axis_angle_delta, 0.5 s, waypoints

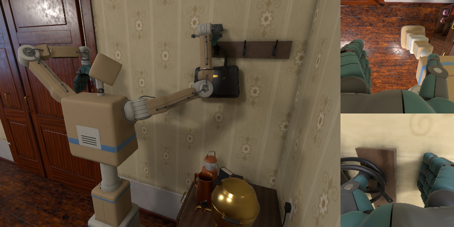R 614 -500 1841, 99 -4 -16, 16 -1 99, 131, tips 0 -83 179, 43 74 184, 14 74 184, -14 74 184, -43 74 184. L 281 337 1502, 0 0 -100, 0 -100 0, 156, tips 0 97 180, 43 -93 183, 14 -93 183, -14 -93 183, -43 -93 183. Camera -780 -718 1791, 88 34 -33, 36 -93 0

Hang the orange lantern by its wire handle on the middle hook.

right position: -0.5 0.0 -1.6; rotation: 0.20 0.92 -0.35 0.8; gripper: 12.5; thumb: 0.0 0.5 0.2; index: 0.0 0.1 0.0; middle: 0.0 0.0 0.0; ring: 0.0 0.0 0.0; little: 0.0 0.0 0.0
left position: -0.1 0.0 0.0; rotation: -0.04 -0.80 -0.59 0.1
